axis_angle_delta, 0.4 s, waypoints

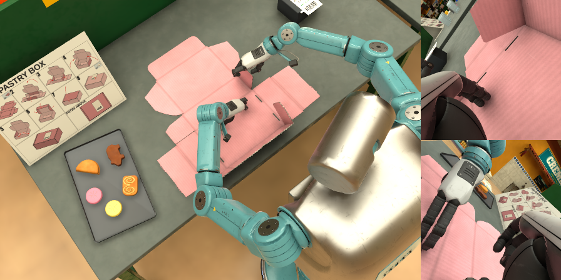R 624 -113 94, 18 25 -95, 27 92 29, 26, tips 16 19 106, 16 75 108, 6 44 74. L 552 0 15, 16 -1 -99, -8 100 -2, 96, tips 16 12 122, 21 -106 124, 4 -106 126. Base. Camera -55 454 1527, 35 -20 -91, -61 -79 -6

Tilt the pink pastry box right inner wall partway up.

right position: -1.2 -1.9 -0.1; rotation: -0.33 0.53 0.79 2.6; gripper: 2.6; thumb: 0.0 0.0 0.0; index: 0.0 0.0 0.0; middle: 0.0 0.0 -0.1
left position: -0.3 0.2 -1.3; rotation: 0.48 0.87 0.10 1.1; gripper: 8.8; thumb: 0.3 -0.5 0.1; index: 0.0 0.0 0.0; middle: 0.2 0.4 0.1
base: 0.0 0.0 0.0
